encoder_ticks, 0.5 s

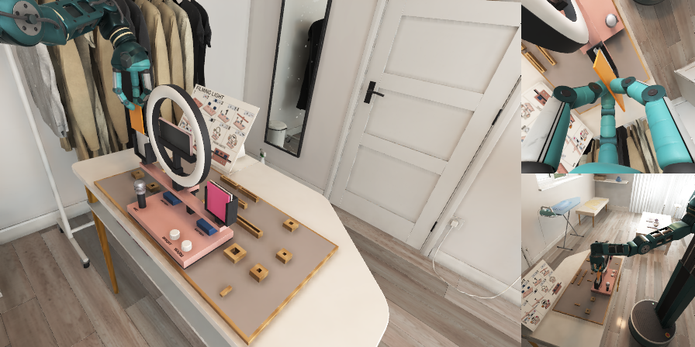R joints -11 67 34 -45 -106 -97, 648 24 335, -9 -7 -99, -8 99 -6, 1, tips 0 -7 152, 10 6 152, -6 4 152. Torso joints 811. Base. Camera 26 -523 595, 84 21 -51, 31 -94 11
1928,2809,2438,1540,842,943,1,0,-7,152,10,6,152,-6,4,152,811,0,0,2048

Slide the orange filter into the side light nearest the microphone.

1920,2797,2438,1524,843,955,0,0,0,148,0,0,146,3,-2,146,811,0,0,2048
